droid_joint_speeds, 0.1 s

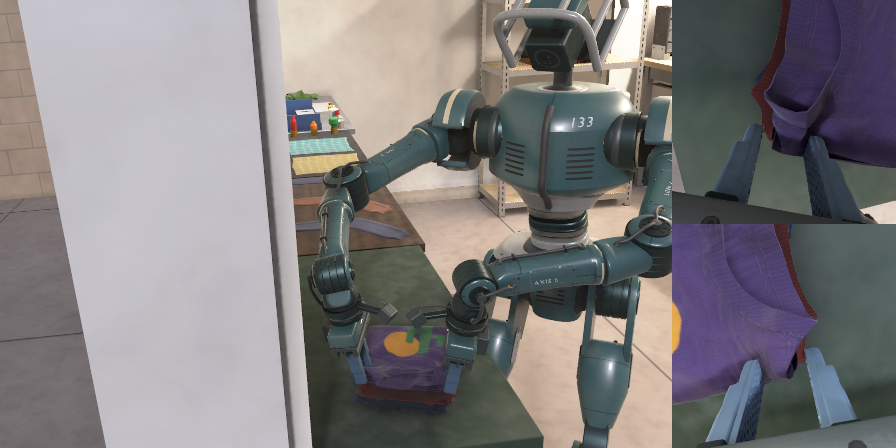R joints 74 28 -86 56 92 -87 -79, 549 -212 875, -21 12 -97, 95 28 -17, 34. L joints 70 3 -83 59 82 -78 -17, 504 -59 871, -10 -22 -97, -94 -30 17, 34. Torso joints 435. Base. Camera 1510 323 1555, -81 -48 -34, -50 87 -5

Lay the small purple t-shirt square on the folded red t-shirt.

[0.00, 0.04, 0.06, 0.07, -0.04, 0.14, -0.01, 0.69, 0.06, 0.00, -0.06, 0.03, -0.13, 0.04, 0.06, 0.69, 0.000, 0.000, 0.000, 0.00]
